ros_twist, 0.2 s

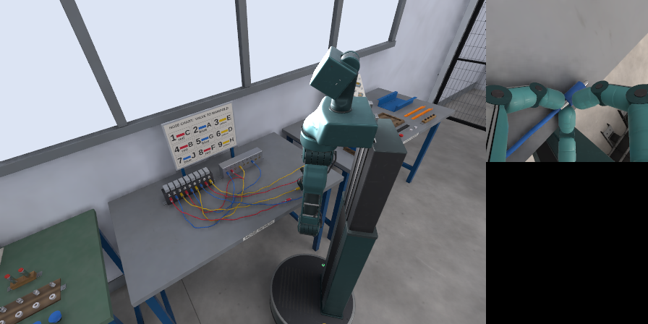R 46 -303 5, -40 -40 -83, -90 33 27, 10, tips 0 -12 136, 13 8 134, -11 6 135. Base. Camera 143 743 1030, 23 -75 -62, -97 -23 -8

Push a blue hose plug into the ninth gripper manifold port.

twist: {linear: {x: -0.001, y: 0.002, z: 0.005}, angular: {x: 0.00, y: 0.00, z: 0.00}}
gripper: {position: 0.000}
thumb: {thumb_x: 0.000, thumb_y: 0.000, thumb_z: 0.000}
index: {index_x: 0.000, index_y: 0.000, index_z: 0.000}
middle: {middle_x: 0.000, middle_y: 0.000, middle_z: 0.000}
cmd_vel: {linear: {x: 0.000, y: 0.000}, angular: {z: 0.00}}
